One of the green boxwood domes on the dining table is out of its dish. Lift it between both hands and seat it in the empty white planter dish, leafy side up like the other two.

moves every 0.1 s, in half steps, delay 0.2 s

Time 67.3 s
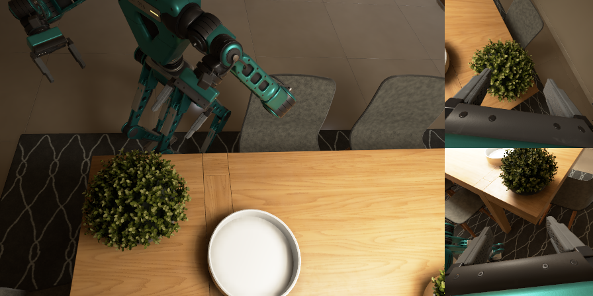C557 R397680427555558440429495430094e351691519 L482653365444564448419470551094e560673407

hold
L500500498
L499498492499498504500
L496494483497496508500
L494490471496492512500
L494488459496488516500e507496507
L496486447491486519500e507496509
L499482437489484521500e509500509
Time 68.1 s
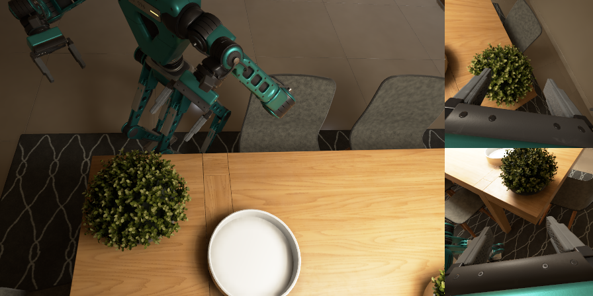C557 R397680427555558440429495430094e352691519 L481651360442559444419466548094e560673407

L503480428486482524500e508500511
L508480422482482526500e508502513
L514480419478482525500e508502513
L523482416476480523500e510500514
L528482419473482520500e512498516
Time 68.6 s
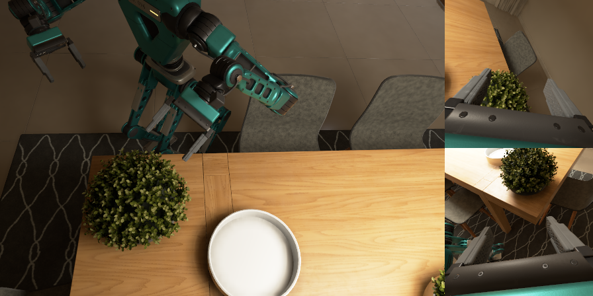C557 R397680427555558440429495430094e352691519 L482646340441538429421455541094e562673410

L532484426467484517500e511498518
L535490432466488513500e511498518
L535496443464492509500e511498518
L531500456465496505500e513496518
L525506471466502499500e512494516
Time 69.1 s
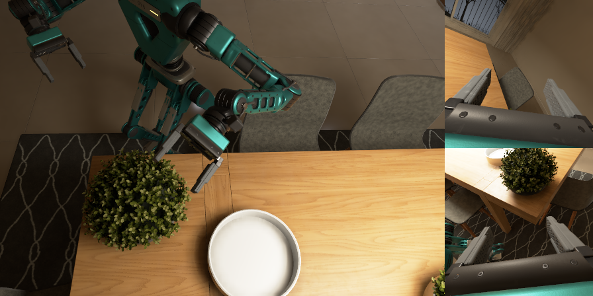C557 R397680427555558440429495430094e352691519 L489642322448510415422453542094e565672414

L519514483466508495500e512492516
L513524494469512491500e510494516
L505530505474516488500
L502536512478520486500
L499544518482520485500e508492511
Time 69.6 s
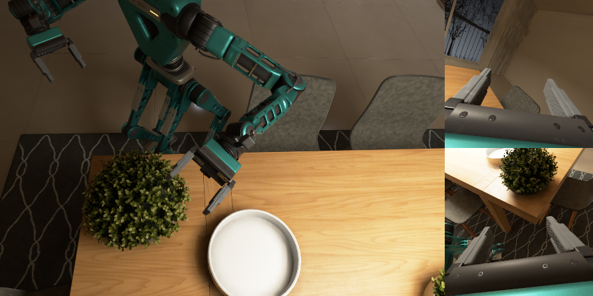C557 R397680427555558440429495430094e351691519 L496646314444484419424471558094e568670418

L498546524486520486500e506496511
L498546526490522484500e506494511
L498544526494520485500
L498540524496518487500
L499532520497514491500
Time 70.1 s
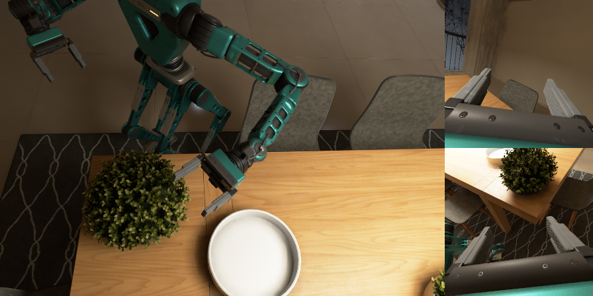C557 R397680427555558440429495430094e351691519 L496657320427482434435492575094e570668421

L500522514499510494500
L501514508501506496500
hold
hold
hold
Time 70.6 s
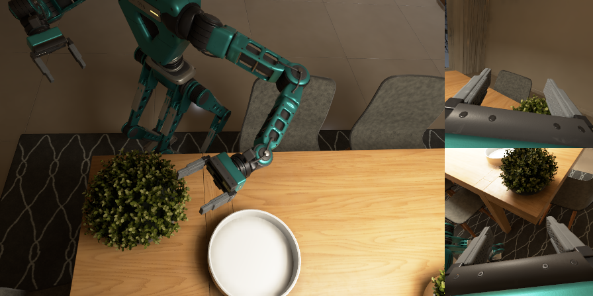C557 R397680427555558440429495430094e352691519 L495665325418487444444498583094e571666422

R509512481500498500500 L512516504503502490460
R516526462 L525534508507506481460
R522538447500498500500 L535548509512510474460
R525544439498496500500 L541556510515510470464
R528546435498494500500 L545560513515510468500
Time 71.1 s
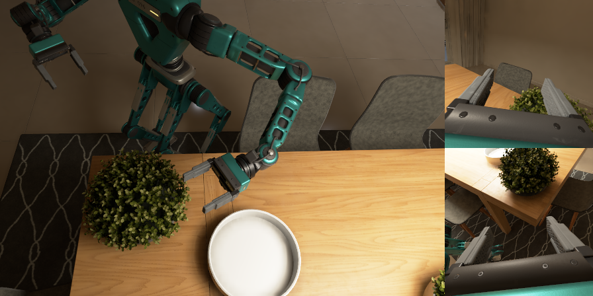C557 R400686420556558441430495429094e354693513 L500672326415500447447501585076e572664424

R528546434 L547560513515512468500
R528544434500496500500 L547562513515512466500
R526544435500496500500 L547560513515510466500
R526546435498496500500 L546558515513510468500e497508493
R528546434498496500500 L546560515513512468500e495510493
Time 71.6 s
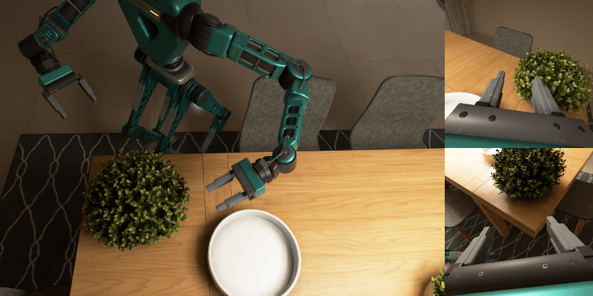C557 R407697404559557443434495425094e360697501 L512687330415531457456503590049e572664425

R529548432500496500500 L549562513515512466500e494506489
R529550432500496500500 L547562513515512466500e492508487
R535554430498498500500 L545564513515510470500e490514484
R541556431498498500500 L541566512512508474500e490516484
R539550443 L529558508509506481500e491516491
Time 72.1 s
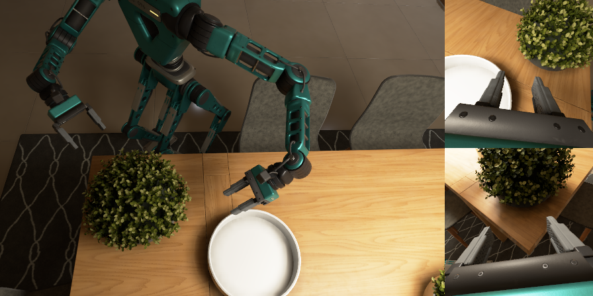C557 R416711385562557446437495422094e370699487 L525704334426561472466502594049e571666423

R533540458 L514544504503504490500e493516493
R517522478 L504524503501502496500e496510497
R505508495500500500500
hold
hold
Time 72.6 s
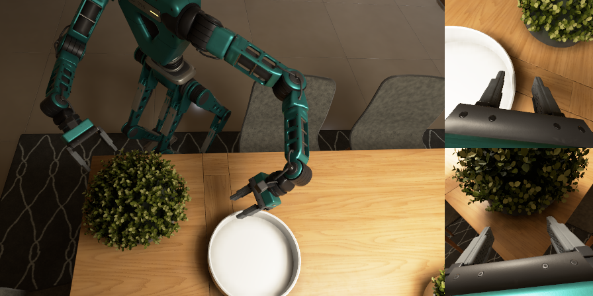C557 R424721374563556446438495422094e381699476 L530716335432571479470501596049e569670421

L501516496e494512497
L501530496e491522495
L501538496e491520495
L501540496
L500536498
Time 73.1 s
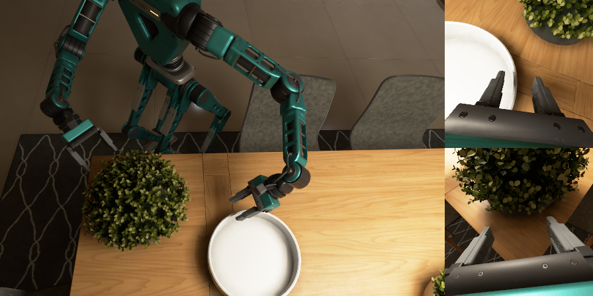C557 R424721374563556446438495422094e381699476 L530720335432571479471501596049e568673420

L500530498
L500518500
hold
hold
L500500500500500500460
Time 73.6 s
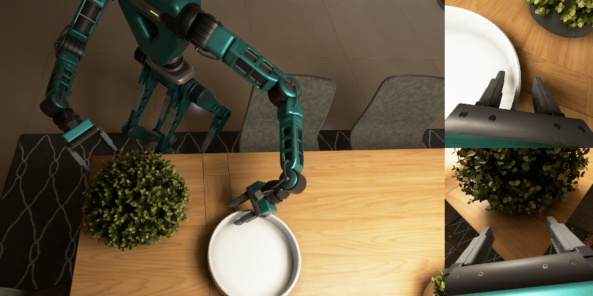C557 R424721374563556446438495422094e381699476 L530728334432571479471501596049e566675419

L500500500500500500460
L500500500500500500460
L500500500500500500460
L500500500500500500465
hold
hold
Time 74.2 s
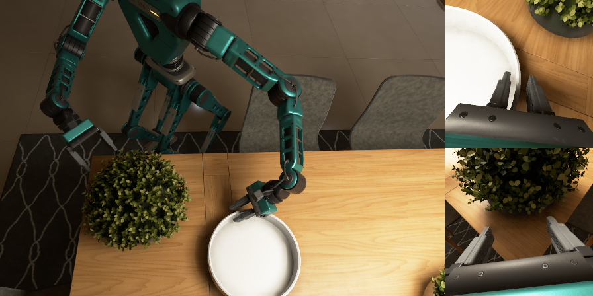C557 R424721374563556446438495422094e381699476 L530728334433571479471501596026e566675419

R500498500
L497500506
L492500525
L485500548
L480500568
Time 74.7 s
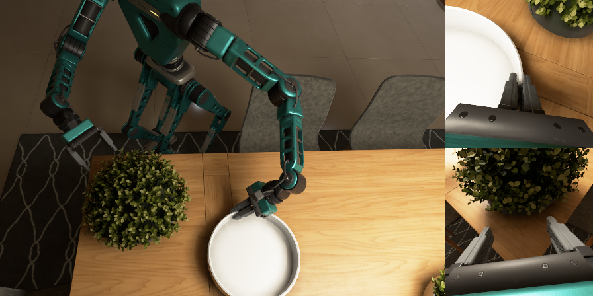C557 R424721374563556446438495422094e381699476 L530728334433571478470501595011e566676419

L477500573e513530571
L476498575e501550575
L476498575e497546572
L477498573e491542570
L477498573e489536569
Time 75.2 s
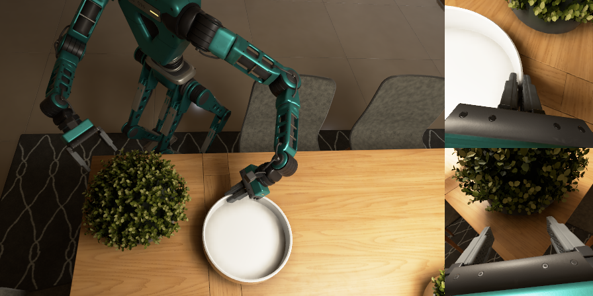C557 R424721374563556446438495422094e381699476 L525728350433571478470501595011e569682435

L477498573e484538568
L476500575e482532568
L475498573e482524568
L476498575e473528569
L476500575e473522569
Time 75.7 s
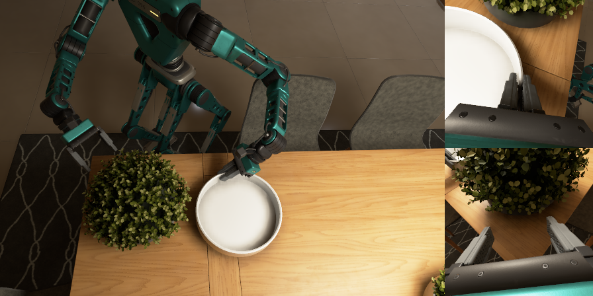C557 R424721374563556446438495422094e381699476 L520728369433571478470501595011e566692454

L477500573e470520566
L477500573e461522567
L476500575e461512569
L476500575e453514568
L477500573e451510567
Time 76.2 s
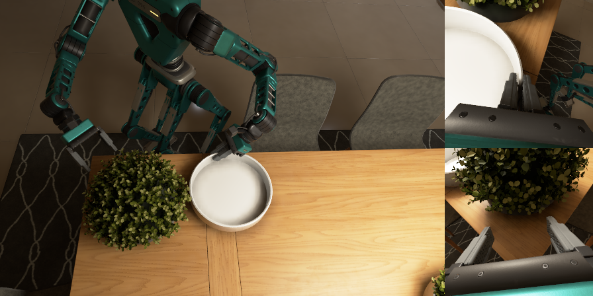C557 R424721374563556446438495422094e381699476 L514728388433570477469501595011e557699473

L478498563502502500500e460500561
L484498552e463500547
L489498531e474504526
hold
hold
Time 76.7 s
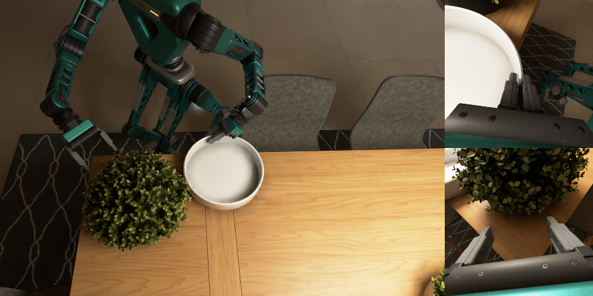C557 R424721374563556446438495422094e381699476 L508728405433571478469501595011e545701489

hold
L500498502500502500515
hold
hold
hold
L501488496500502500540
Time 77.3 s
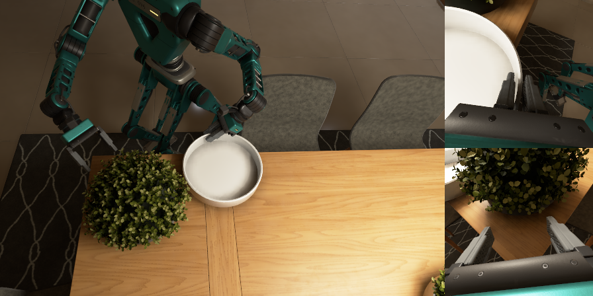C557 R424721374563556446438495422094e381699476 L508727406433571478470500595023e544701491

L500464488500504500540
L499448467500508500540
L497446441500516502540
L496456419497522504540
L496470408497524504532
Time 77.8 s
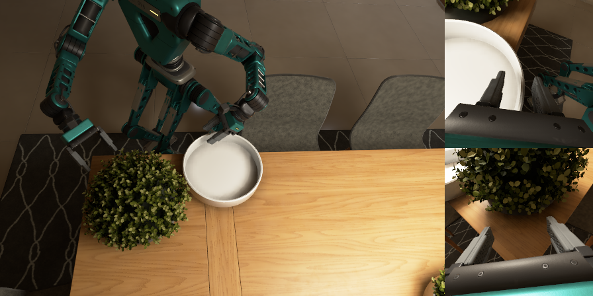C557 R424721374563556446438495422094e381699476 L508720402432571481473501596053e550700484

L494480406499526504500
L494486404497526504500
L496492404497524504500
L496496404497524504500
L495500402495526503500
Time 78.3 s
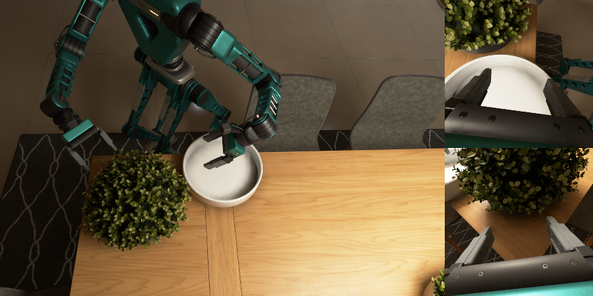C557 R424721374563556446438495422094e381699476 L506712375426568498499501600094e562697441

L492504404495526503500
L492506410497524504500
L492510422498520502500
L492512430498516502500
L491516440498514502500
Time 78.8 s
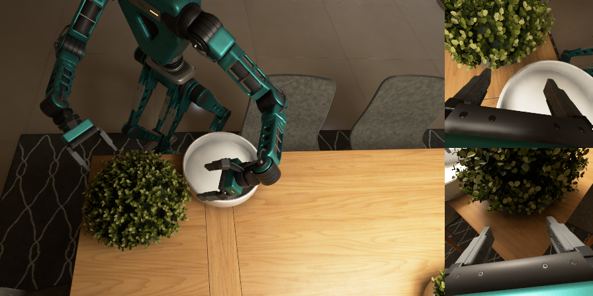C557 R424721374563556446438495422094e381699476 L505712352426565514521503598094e559687416

L489520450498510502500
L489522456498508502500e449492450
L489522456498510502500e437494450
L484528459498508500500
L477536466498506500500
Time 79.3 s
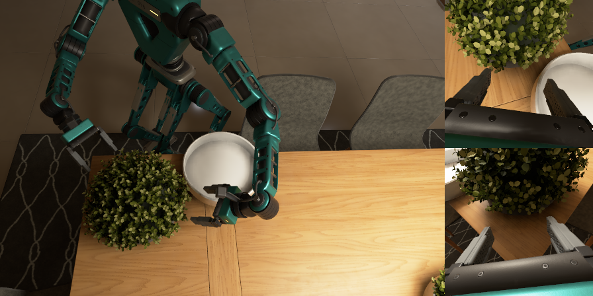C557 R424721374563556446438495422094e381699476 L503716336427564523533505594094e547679397

L481528479498504500500
L491512491
R500500500
hold
hold
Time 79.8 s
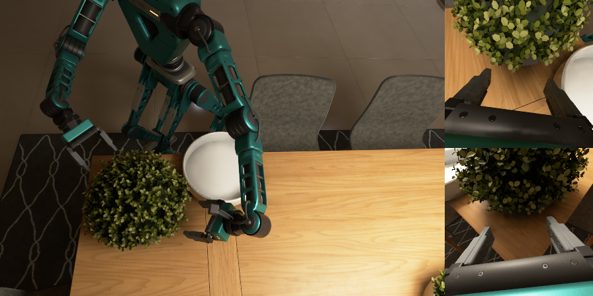C557 R424721374563556446438495422094e381699476 L500723328428564526538506592094e532678387

Re490492500 L500500500
Re472476500
Re464466499
Re464462497
Re466460495
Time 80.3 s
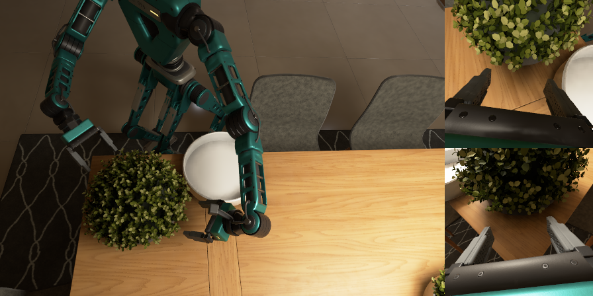C557 R424721374563556446438495422094e376694476 L500723328428564526538506592094e532678387

Re471458494
Re475458492
Re479458493
R501510492e496472487 L492508499
R508524477500496500500 L478520497500502500500
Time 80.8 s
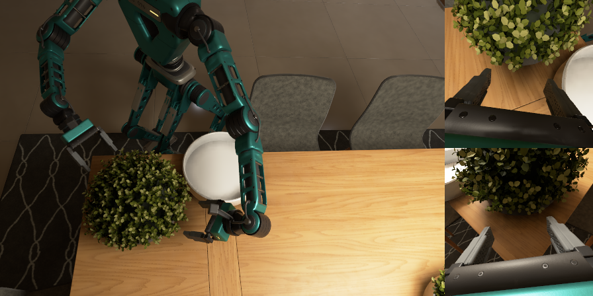C557 R424721374563556446438495422094e370685474 L500723328428564526538506592094e532678387

R514536464500494500500 L466532497
R517542458500492500500 L460538496500502500500
R520538461500492500500 L460534500500502500500
R519526467500492500500 L461522502500502500500
R518516474500492500500 L469514505500504500500
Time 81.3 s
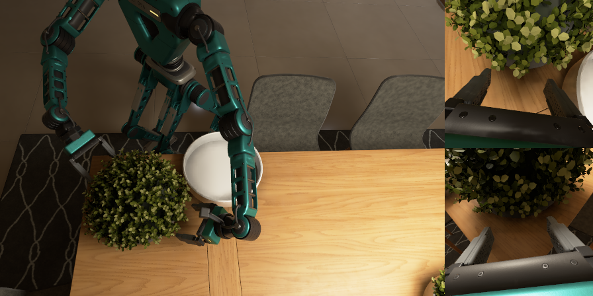C557 R426728367565556449441495419094e379684467 L493729328428564527540506592094e526680385

R517506480 L474506508
R516502486 L478500509
R516500488 L482498509
R514500488500504502500 L485500508500498500500
R509500491500506502500 L489500506
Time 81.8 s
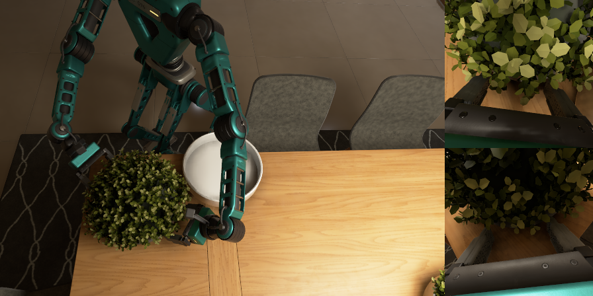C557 R432732360568556453446495416094e399680456 L484732329429564528541506591094e525684387

R513500496500506500500 L489498504500498502500
R517498496500508498500 L489498504502496502500
R519496495498508498500 L487500506
R519496495498506498500 L485502508500500502500
R521496495498506498500
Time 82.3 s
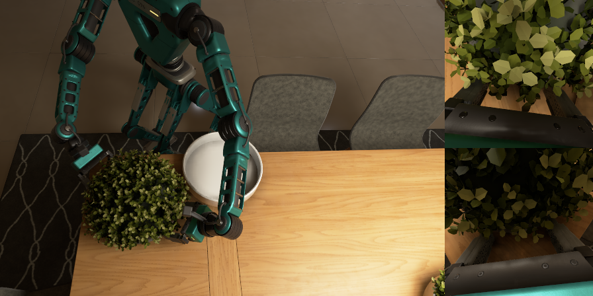C557 R433733359564557449441495420094e396682458 L483732330429565526539506592094e528685388

L487502508502502502500
hold
hold
R519482493 L484490510
R519470493 L484476510
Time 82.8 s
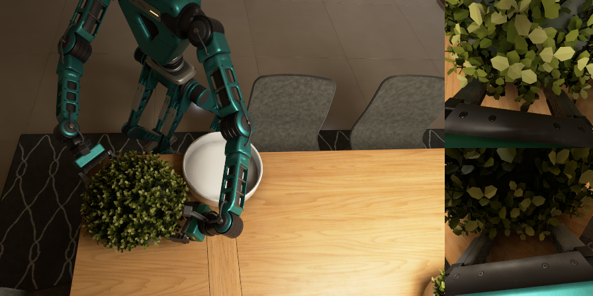C557 R433733359562557446438494422094e393683459 L483732330429566524537506593094e529686389

R519460495 L484466510
R521452495 L486458510
R521442493 L487450508
R523438495 L488446510
R538444504498498498500 L503452521
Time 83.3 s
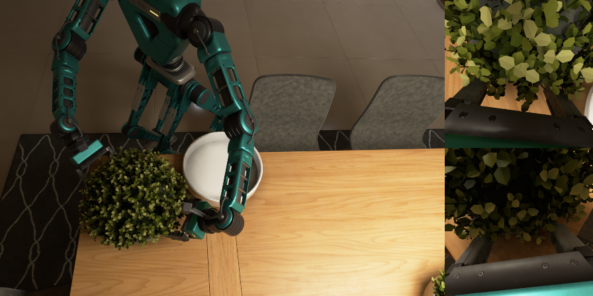C557 R433726359562557446438494422094e389681460 L483725330428566524537506593094e532684389

R557454513 L523462532
R577472524498498498500 L546480541501502504500
R588486532499496496500 L559494551e568492545
R594492535499496496500 L565500554502500502500e563498550
R596492535 L565500554e557498553
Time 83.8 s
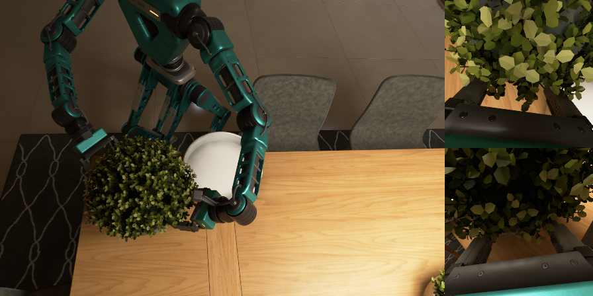C557 R440715362563558447439494421094e382675461 L491714334428565523535506593094e543680394

R600494535499496496500 L568500557502502502500e550502554
R601494538499496496500 L572500558502500502500e544512557
R603494540499496496500 L574500560502500502500
R603494540499496496500 L574502560502500502500
R603494538499496496500 L574502558502500502500e536496556
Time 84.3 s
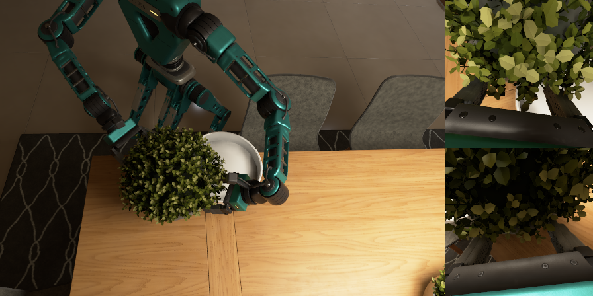C557 R461714373564557449441494419094e382671460 L513714347427565521532506594094e558679409

R605494538499496496500 L574502558502500502500e534490554
R605496540499496496500 L574502560502500500500e525502550
R603498540499496496500 L572506558e517508547
R592500534499496496500 L561508552502500502500e514506539
R579500528499496496500 L548508544
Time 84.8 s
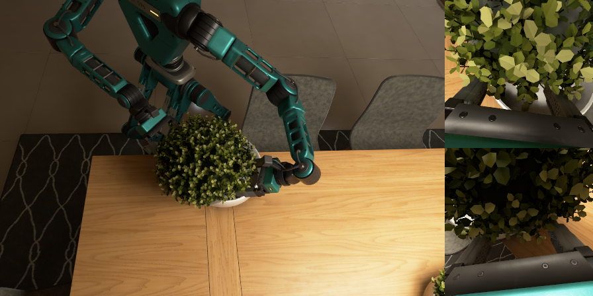C557 R484715385566557451444494417094e390667455 L536714360426565518529506596094e567680424

R556496517 L524506530
hold
L488502510
hold
R521494497
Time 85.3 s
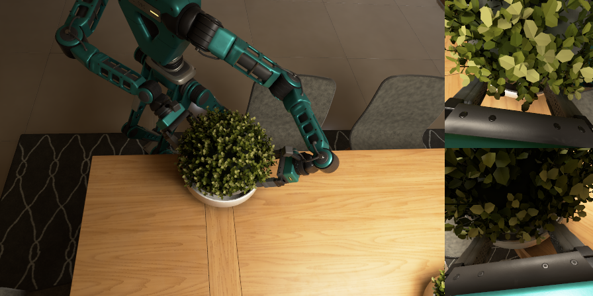C557 R497716392567557453446494416094e397671454 L550715368426565517527506596094e569680430

R521504497 L487512508
R518516499 L489524506
R512514502 L495522505
R505504507 L504510503
R497502508 L508506499
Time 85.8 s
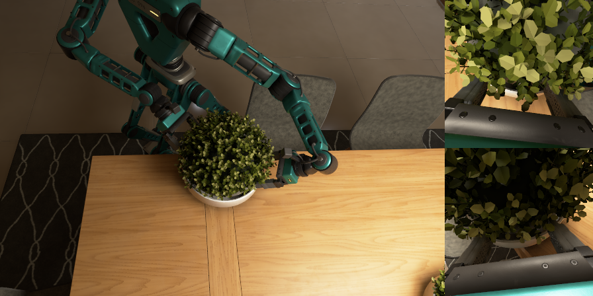C557 R497719392568557453446494416094e397672454 L550718368426565517527506596094e569680430

R489508508500500500500 L511508496e500488488
R489512508 L511510496e502484490
R491514507 L510512498500500500500e501488492
R491516505 L510514498e499494492
R491516505 L510514498
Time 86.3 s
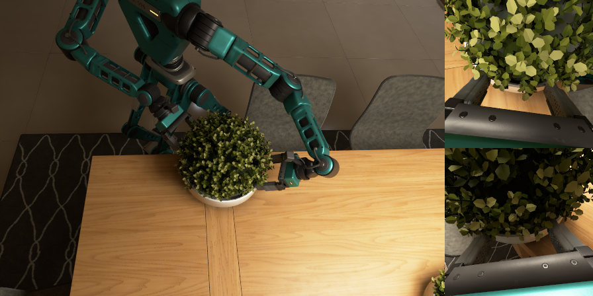C557 R495721394568556453446494416094e395675455 L552721368426564518529506596094e569678427

R493514507 L509512497
R493514507 L509514497
R491514507 L511514496
R489514506 L513514496
R491508505 L509508497
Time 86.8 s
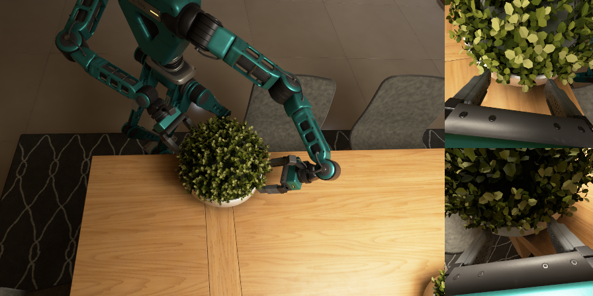C557 R493726395568556453446494416094e393678457 L555725367425564518529506596094e568678423

hold
hold
R478496513500504500500 L525500510500494500500
R456492526500508500500e454514525 L549496526500488500500
R440486519500508500500 L553492551500484502500
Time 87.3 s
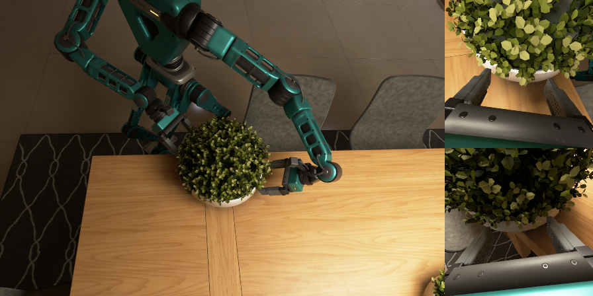C557 R491726396568556453446494416094e392679458 L557726367425564518528506596094e567677422

R432484506 L550492572501484504500
R432484496 L541494587501486504500
R435484488 L528492593501488504500
R436484482 L514494597501488506500
R437486478502498500500e472420496 L499496597501488506500
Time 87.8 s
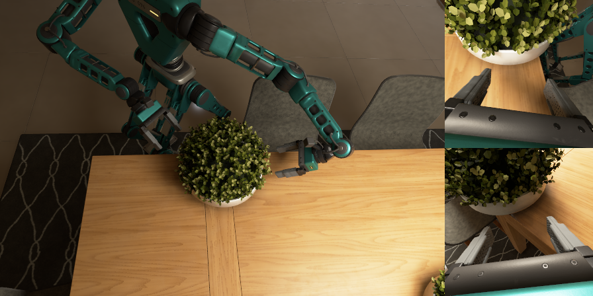C557 R474723399566556450442494419094e378677464 L570725385422562508514506599094e572678438

R443486477e485412490 L482496590503488507500
R447486476500500500500 L472498581503488507500
R449488474498502500500 L458500577501488506500
R452488472 L446502575501488508500
R453488475502502500500 L434502573501488508500
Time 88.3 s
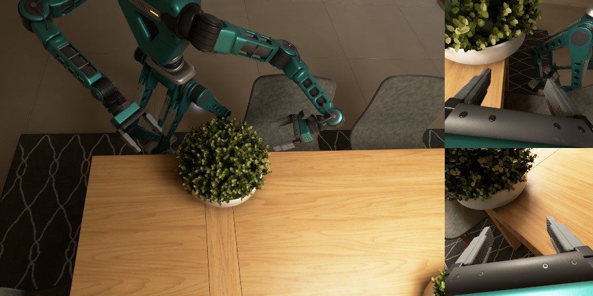C557 R458719392566556450443494418094e372657463 L566724409419558499502505600094e570680468

R455490477502502500500 L425504565503488507500
R461490478500502500500 L419504556503488507500e435518583
R465492480 L410504547501486506500e420536573
R468494483500502500500 L406504534501488506500e418536562
R474498486 L402504521501488506500
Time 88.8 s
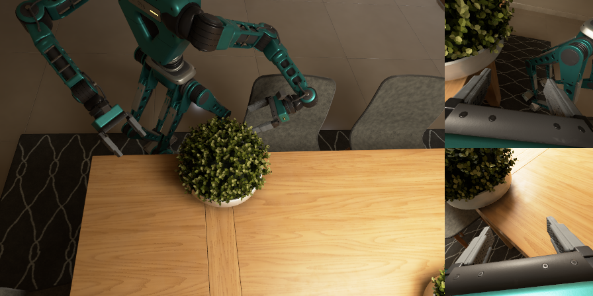C557 R445715385565556449441495419094e366665469 L543724429416553488488504599094e551686498

R479498489 L400504509501490506500
R485498492500502500500 L397504500501490506500
R489500494 L398506493501490506500
R489500494 L401510485501490506500e455506519
R490500497 L420516480501492504500e478502511
